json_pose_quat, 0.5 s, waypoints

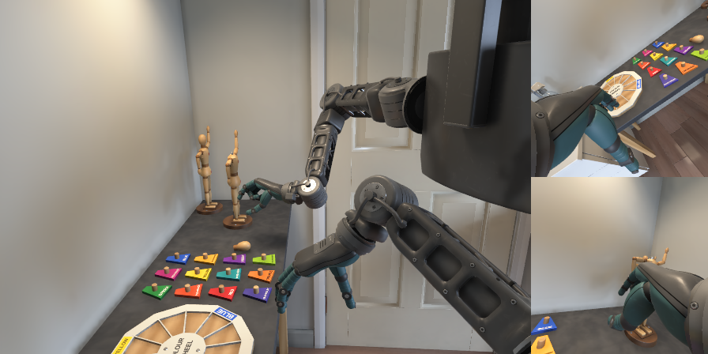R 400 -508 140, 69 -32 -65, 26 -72 64, 28, tips 15 17 124, 15 76 125, 6 44 75, -10 40 66. L 389 0 136, 0 -2 -100, -90 43 -1, 96, tips 15 12 123, 21 -106 124, 4 -106 125, -13 -107 122. Camera 607 481 524, -26 -92 -28, -96 28 -5
{"right": {"position": [0.400, -0.508, 0.140], "rotation": [0.276, 0.872, 0.252, 0.317], "gripper": 0.028, "thumb": [0.015, 0.017, 0.124], "index": [0.015, 0.076, 0.125], "middle": [0.006, 0.044, 0.075], "ring": [-0.010, 0.040, 0.066]}, "left": {"position": [0.389, 0.000, 0.136], "rotation": [0.008, 0.533, -0.846, 0.009], "gripper": 0.096, "thumb": [0.015, 0.012, 0.123], "index": [0.021, -0.106, 0.124], "middle": [0.004, -0.106, 0.125], "ring": [-0.013, -0.107, 0.122]}}

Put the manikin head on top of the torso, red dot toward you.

{"right": {"position": [0.400, -0.470, 0.098], "rotation": [0.139, 0.928, -0.018, 0.345], "index": [0.015, 0.077, 0.125], "middle": [0.006, 0.044, 0.074]}}
